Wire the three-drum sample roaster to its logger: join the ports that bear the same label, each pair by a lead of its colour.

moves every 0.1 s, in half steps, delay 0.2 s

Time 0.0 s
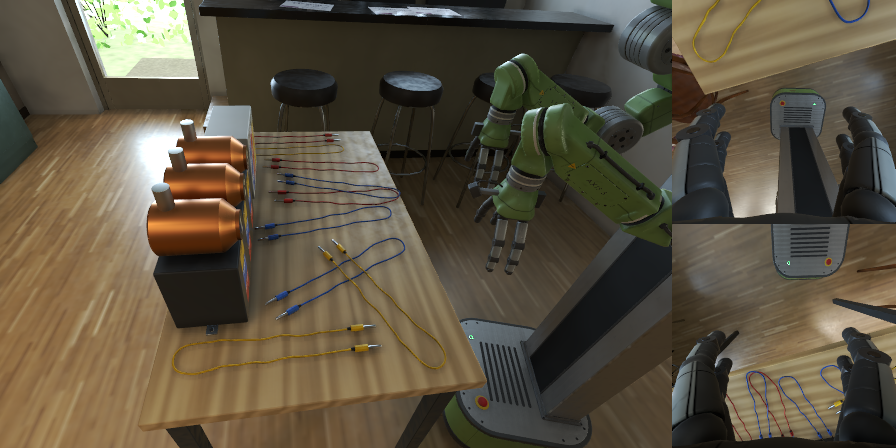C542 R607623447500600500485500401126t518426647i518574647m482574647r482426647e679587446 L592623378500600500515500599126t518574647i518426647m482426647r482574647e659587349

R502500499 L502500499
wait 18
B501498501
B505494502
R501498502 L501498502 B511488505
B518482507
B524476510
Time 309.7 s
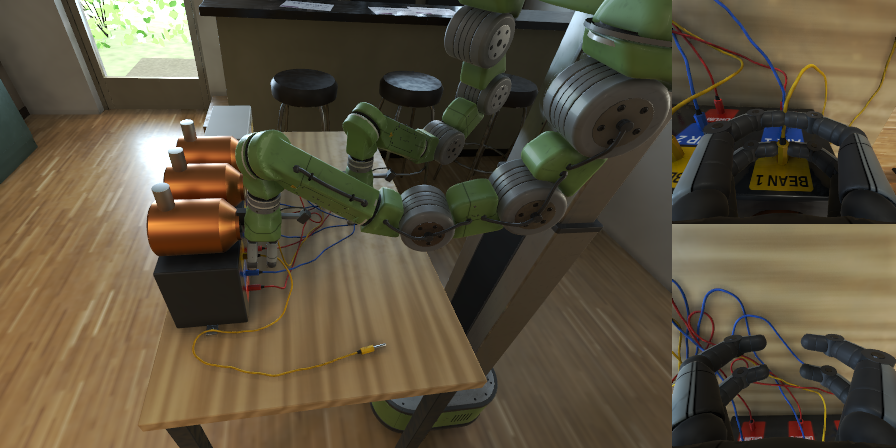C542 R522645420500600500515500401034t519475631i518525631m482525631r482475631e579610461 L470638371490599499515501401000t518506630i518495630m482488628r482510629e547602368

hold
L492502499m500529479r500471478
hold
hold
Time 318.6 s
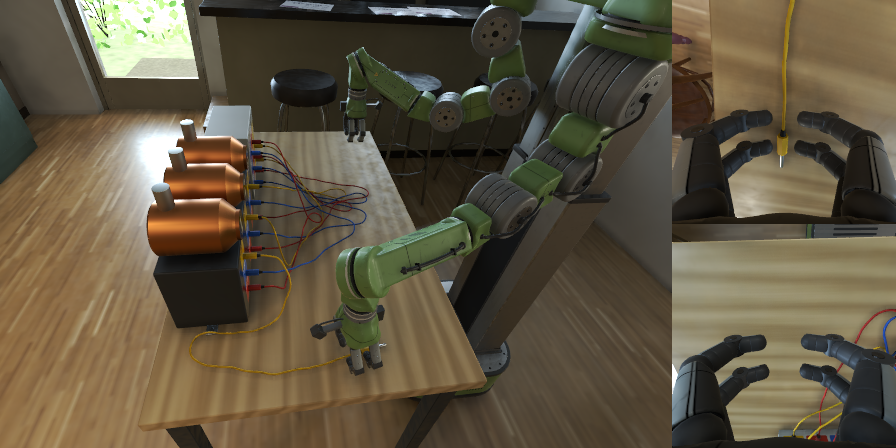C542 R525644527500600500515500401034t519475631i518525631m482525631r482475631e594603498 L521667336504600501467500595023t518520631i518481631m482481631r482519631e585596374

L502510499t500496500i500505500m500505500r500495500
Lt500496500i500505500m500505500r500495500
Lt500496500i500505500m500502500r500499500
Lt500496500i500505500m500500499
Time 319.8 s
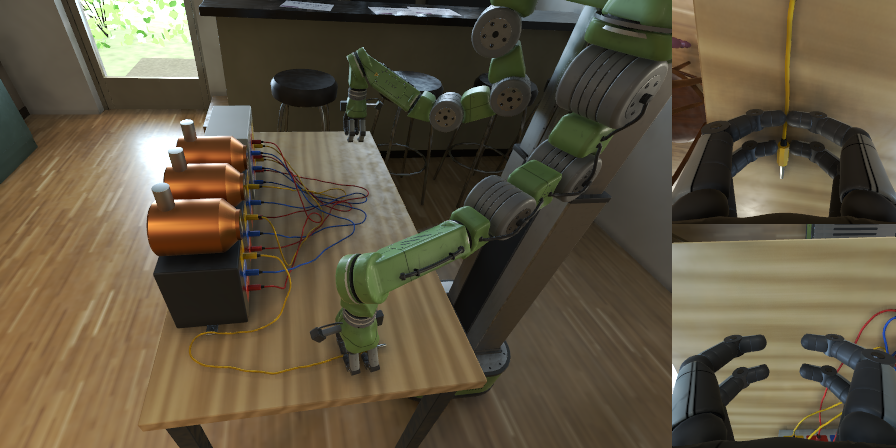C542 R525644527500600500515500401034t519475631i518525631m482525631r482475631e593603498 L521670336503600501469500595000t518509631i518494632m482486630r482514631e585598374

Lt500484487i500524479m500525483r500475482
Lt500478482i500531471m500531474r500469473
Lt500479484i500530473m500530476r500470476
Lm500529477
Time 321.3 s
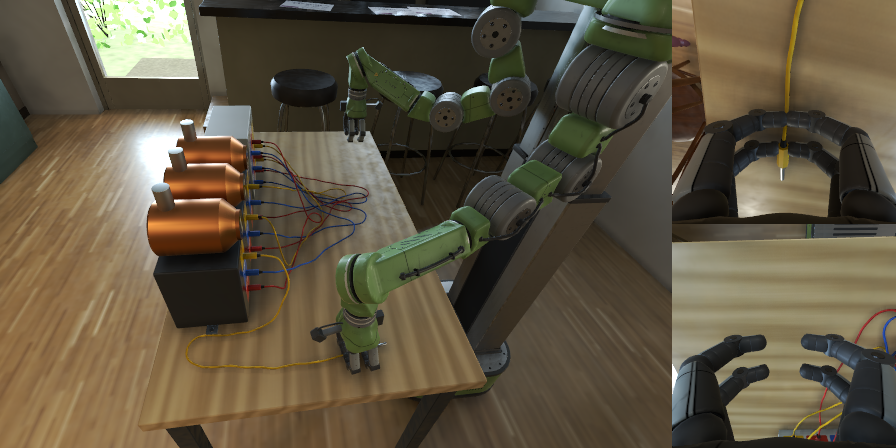C542 R525644527500600500515500401034t519475631i518525631m482525631r482475631e593603498 L521668336504600501469500595000t519507629i518497629m482488629r482511629e585597374

L489448528500458500500
L486458539500442500500
L487466546500432500500
L488470547500430500500
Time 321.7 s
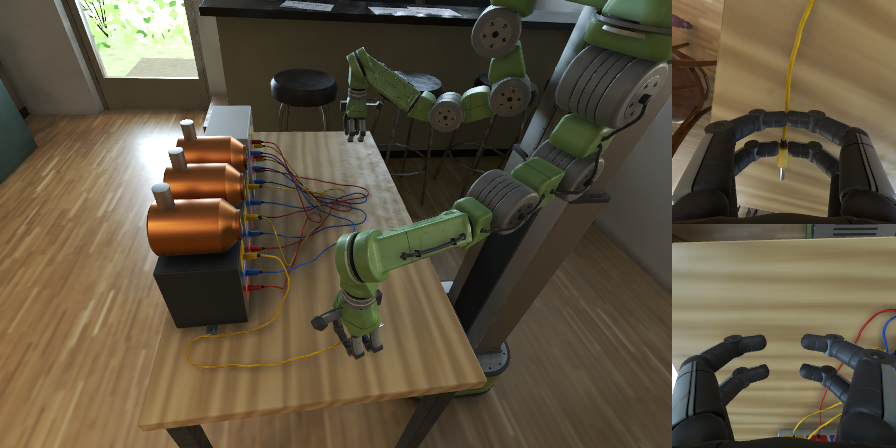C542 R525644527500600500515500401034t519475631i518525631m482525631r482475631e593603498 L519659340503600501449500586000t519507629i518497629m482488629r482511629e585595376

L491474548500430500500
L493476551500430500500
L495476552500430500500
L497476555501430502500
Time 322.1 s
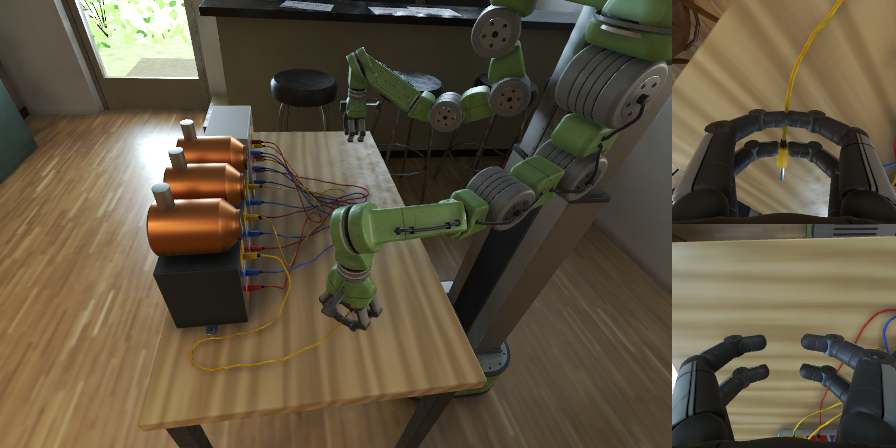C542 R525644527500600500515500401034t519475631i518525631m482525631r482475631e593603498 L517654350502600502414501551000t519507629i518497629m482488629r482511629e586596379

L497476555501430502500
L500476558502430499500
L498476559502430499500
L500476561500428500500
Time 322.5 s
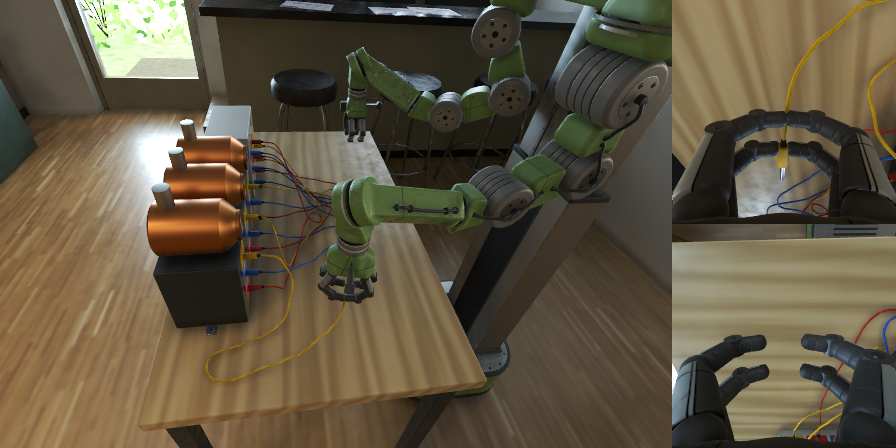C542 R525644527500600500515500401034t519475631i518525631m482525631r482475631e593603498 L516649361500600503400500503000t519507629i518497629m482488629r482511629e588598383

L500476561500430500500
L501476562502430499500
L502476564502430499500
L504478566500428500500
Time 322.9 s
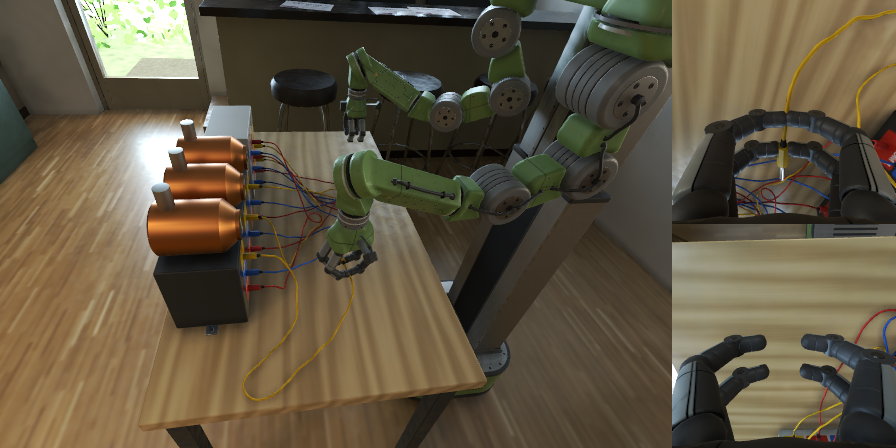C542 R525644527500600500515500401034t519475631i518525631m482525631r482475631e593603498 L515644374499600502411500454000t519507629i518497629m482488629r482511629e589599388

L507478566500428500500e504500520
Re500500500 L509476566502430499500t499481485e507488520
L515474566502430499500
L518476567502430499500
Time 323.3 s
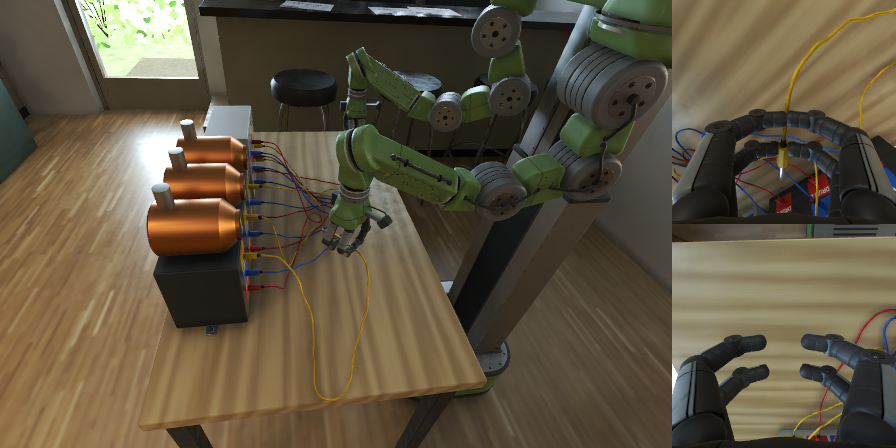C542 R525644527500600500515500401034t519475631i518525631m482525631r482475631e593603498 L516639388498600501445500417000t519507629i518497629m482488629r482511629e590600392

L518478567500430500500t500480483
L517478562500436500500t501479482i500530472
L515482548502450499500
L511488531502464499500
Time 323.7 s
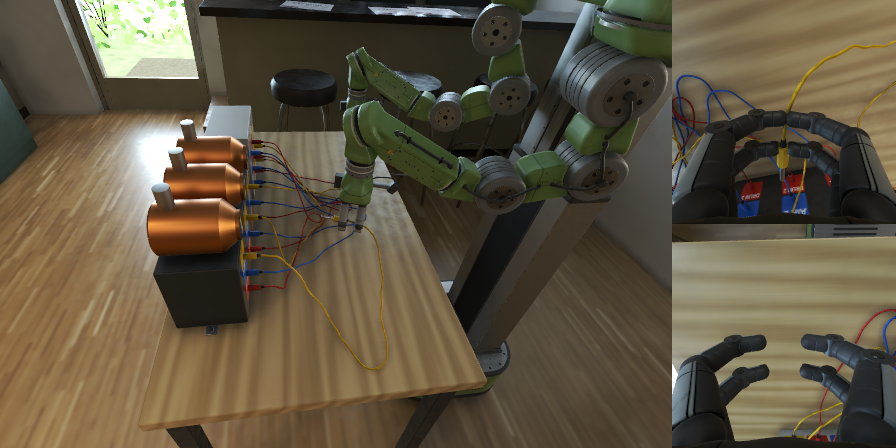C542 R525644527500600500515500401034t519475631i518525631m482525631r482475631e593603498 L519635401498600500491499400000t518508630i518496630m482488629r482511629e592600396

L506494516502480499500t500479483m500529477
L504496507500490500500
hold
L503498500
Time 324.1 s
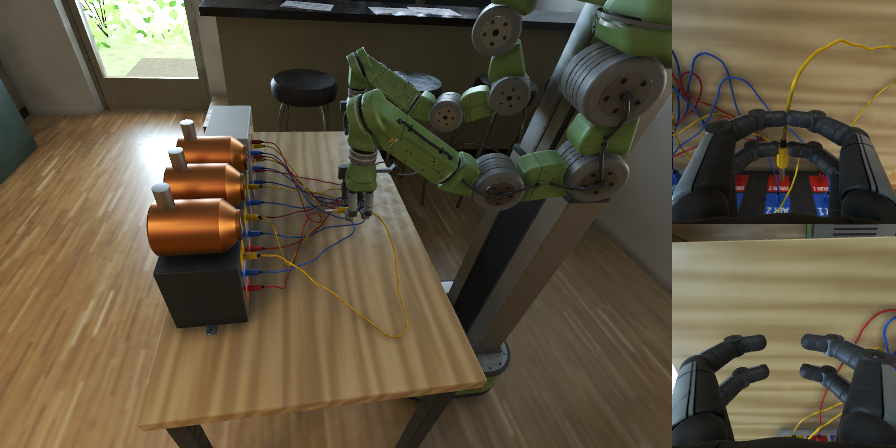C542 R525644527500600500515500401034t519475631i518525631m482525631r482475631e593603498 L520632408498600499515500401000t519508630i518496630m482488629r482511629e592599398

hold
Lm500530477
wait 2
Lt499479482
Lr500470477
hold
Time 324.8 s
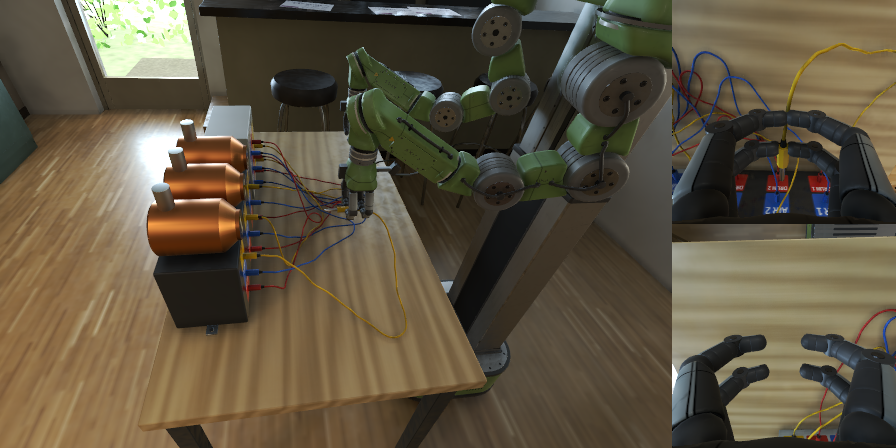C542 R525644527500600500515500401034t519475631i518525631m482525631r482475631e593603498 L520632408498600499515500401000t519508631i518496630m482488629r482511629e592599398

hold
B501498500
B502496500
B502495500
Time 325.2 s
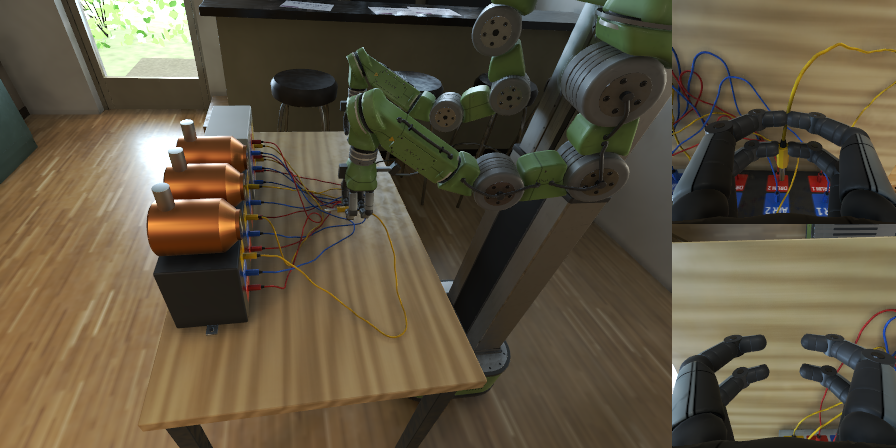C542 R525644527500600500515500401034t519475631i518525631m482525631r482475631e593603498 L521632408498600499515500401000t517508631i518496630m482488629r482511629e592599398

L501500502 B503494500
B503493500
B504491500
B504491500
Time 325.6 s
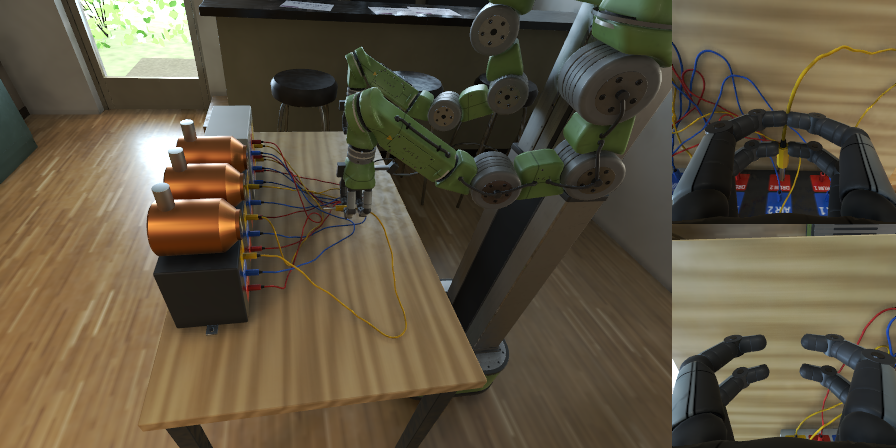C542 R524644529500600500515500401034t519475631i518525631m482525631r482475631e592603501 L519632410498600499515500401000t517508631i518496630m482488629r482511629e591599401

B505490500
B505490500
B504490500
B504491500
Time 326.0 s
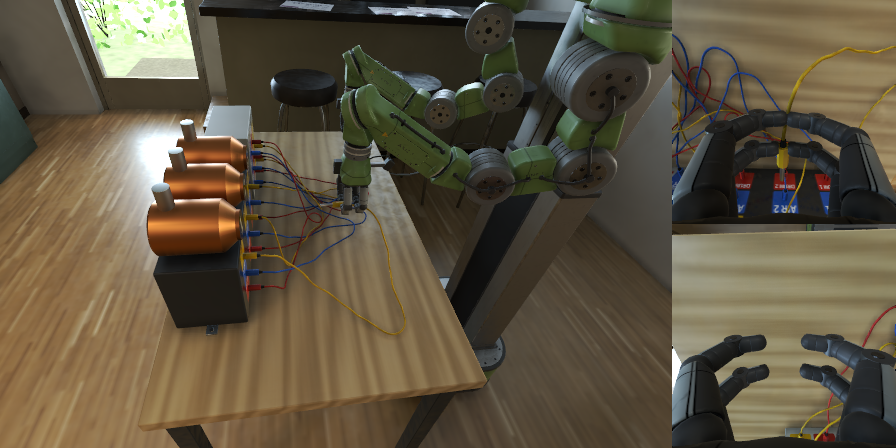C542 R522644533500600500515500401034t519475631i518525631m482525631r482475631e590603505 L517632414498600499515500401000t517508631i518496630m482488629r482511629e589599405

B504491500
B504492500
Li500530471 B503493500
B503494500
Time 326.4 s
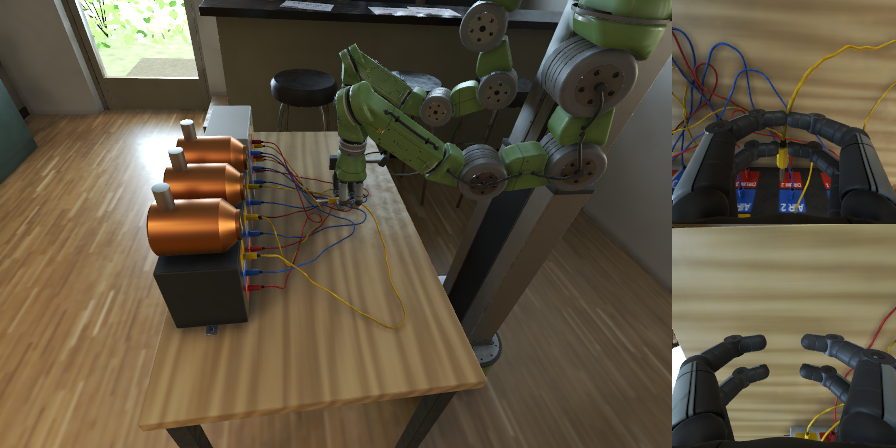C542 R520644537500600500515500401034t519475631i518525631m482525631r482475631e587603508 L515632417498600499515500401000t517508631i518496630m482488629r482511629e586599408

B503495500
B502496500
hold
hold
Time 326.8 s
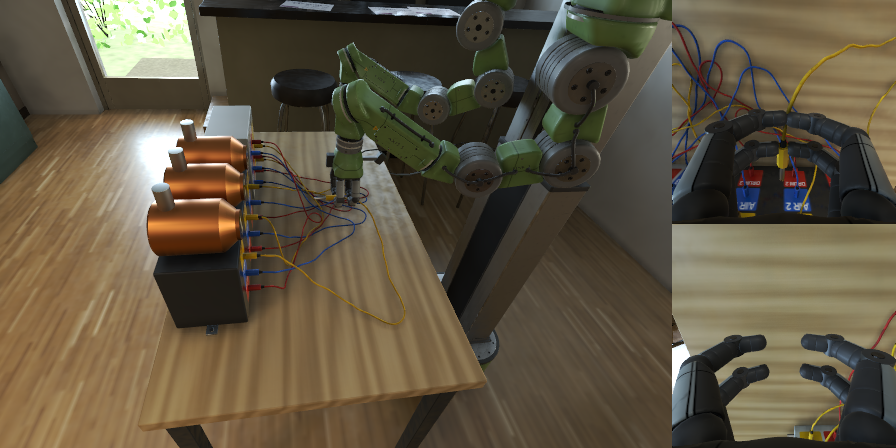C542 R518645539500600500515500401034t519475631i518525631m482525631r482475631e586603510 L513632419498600499515500401000t517508631i518496631m482488629r482511629e585599410

B501499500
B501497500
B502496500
B502494500
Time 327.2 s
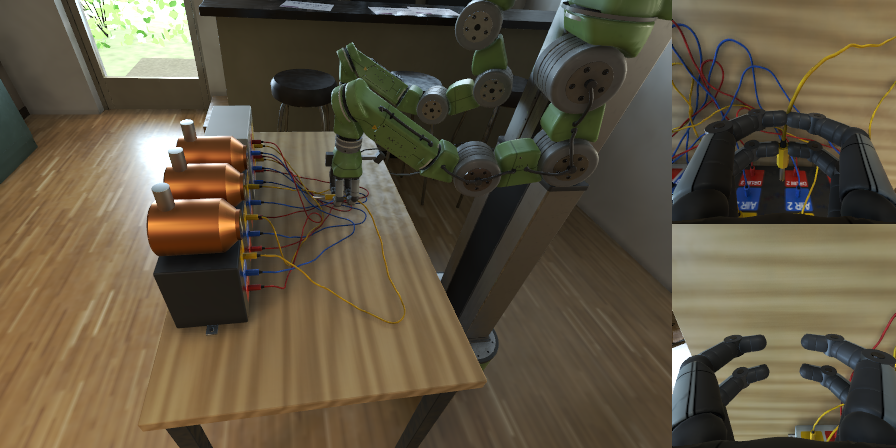C542 R518644539500600500515500401034t519475631i518525631m482525631r482475631e586603510 L513632420498600499515500401000t517508631i518496631m482488629r482511629e585599410

B504493500
B504492500
B504492500
B504491500
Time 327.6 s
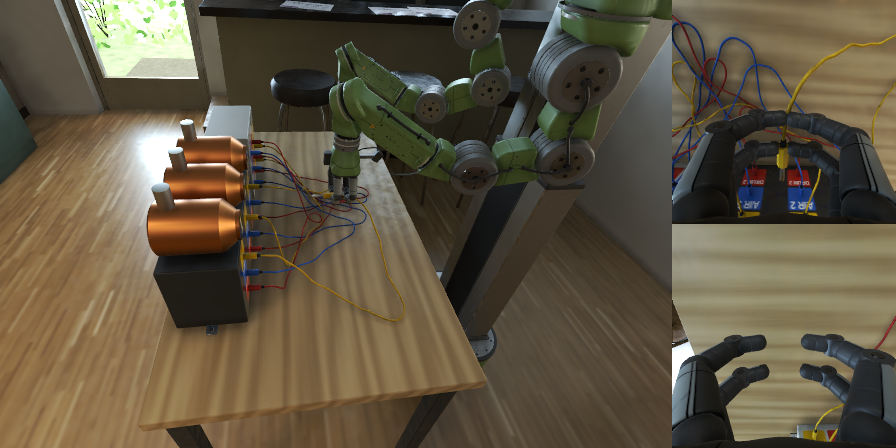C542 R516644542500600500515500401034t519475631i518525631m482525631r482475631e584603513 L511632422498600499515500401000t517508631i518496631m482488629r482511629e583599413

B505490500
B505490500
B504490500
B504491500
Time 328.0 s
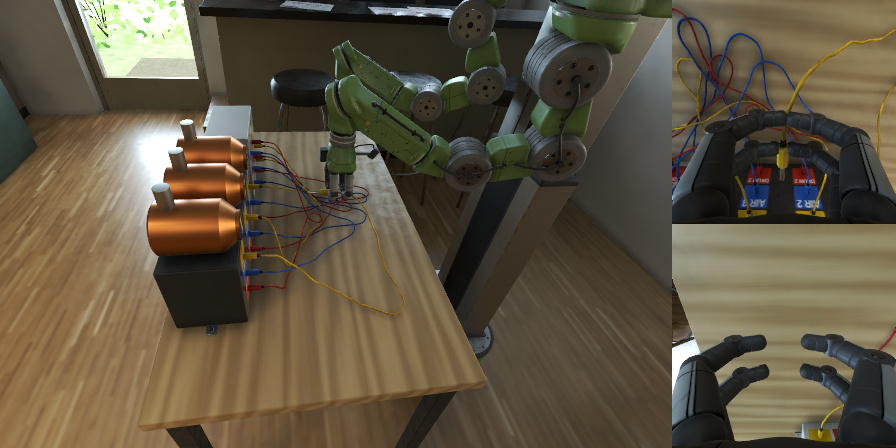C542 R514644545500600500515500401034t519475631i518525631m482525631r482475631e582603517 L509632426498600499515500401000t517508631i518496631m482488629r482511629e581599417

B504492500
B504493500
B503494500
B502495500
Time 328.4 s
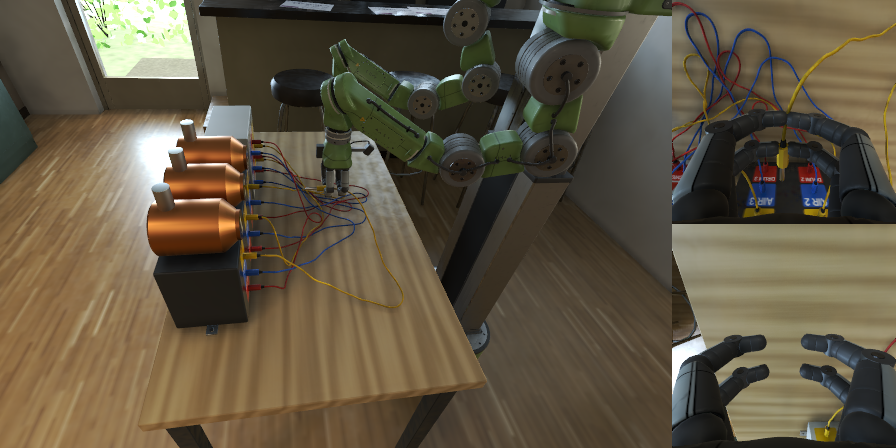C542 R512645549500600500515500401034t519475631i518525631m482525631r482475631e580603520 L507632429498600499515500401000t517508631i518496631m482488629r482511629e579599420

B501496500
hold
hold
B501499500
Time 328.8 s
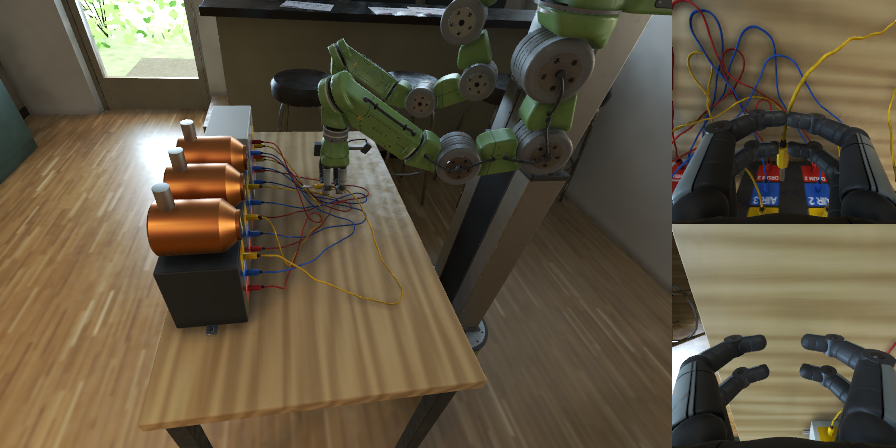C542 R511645550500600500515500401034t519475631i518525631m482525631r482475631e579603522 L506633431498600499515500401000t517508631i518496631m482488629r482511629e578599421

B502497500
B502496501
B503494500
B503493500
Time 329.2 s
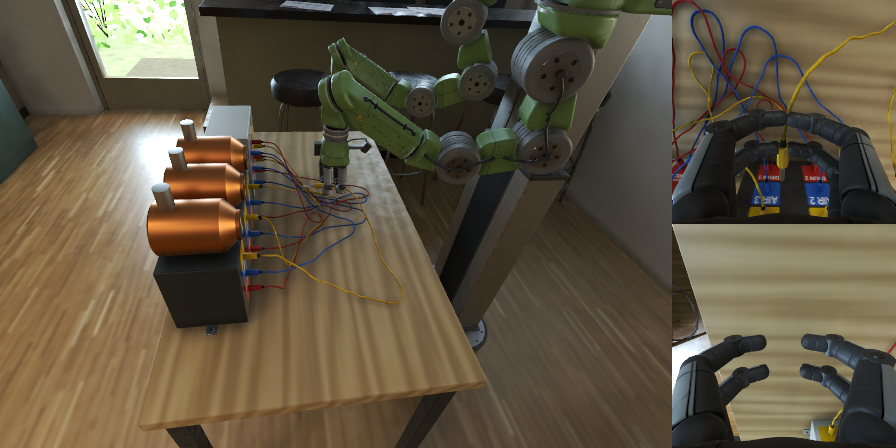C542 R511644551500600500515500401034t519475631i518525631m482525631r482475631e578603522 L506632431498600499515500401000t517508631i518496631m482488629r482511629e578599422

B504491500
B504491500
B505491500
B504491500
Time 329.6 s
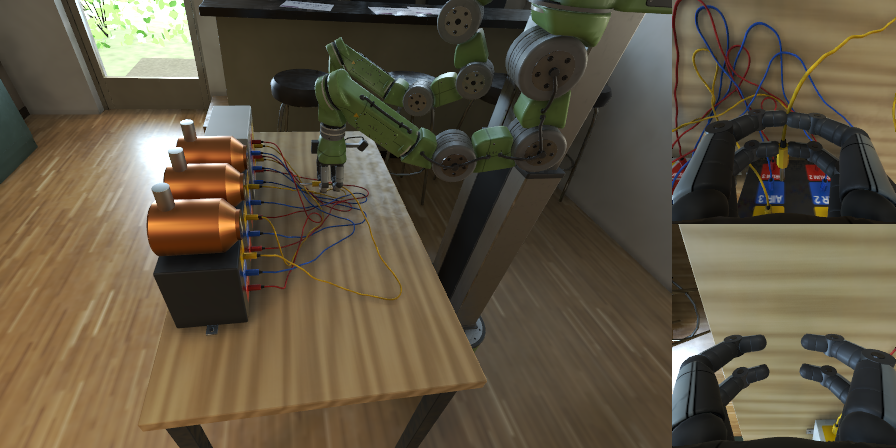C542 R509645553500600500515500401034t519475631i518525631m482525631r482475631e577603525 L504633434498600499515500401000t517508631i518496631m482488629r482511629e576599425

B504490500
B504490500
B505491500
B504492500
